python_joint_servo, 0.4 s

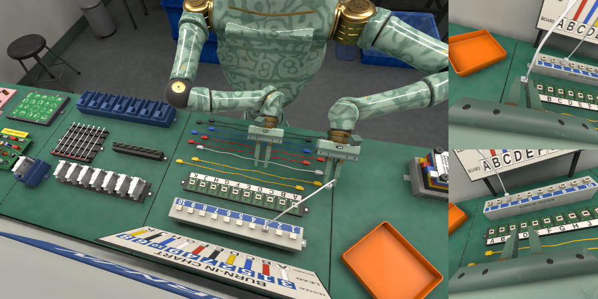R joints 83 2 -105 110 63 -124 153, 456 54 128, 82 3 -57, 3 -100 -1, 21. L joints 89 67 -110 136 33 -79 116, 480 266 144, 81 0 -58, 0 -100 0, 13. Torso joints 343. Base. Camera 812 88 818, -47 -21 -86, -26 96 -9
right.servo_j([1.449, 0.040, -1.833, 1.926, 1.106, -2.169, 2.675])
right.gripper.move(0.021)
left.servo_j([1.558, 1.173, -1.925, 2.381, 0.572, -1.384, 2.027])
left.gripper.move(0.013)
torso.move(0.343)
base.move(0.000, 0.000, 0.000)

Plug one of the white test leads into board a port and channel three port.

right.servo_j([1.498, 0.257, -1.851, 2.139, 1.094, -2.166, 2.675])
left.servo_j([1.414, 0.858, -1.924, 2.182, 0.524, -1.518, 2.217])
left.gripper.move(0.000)
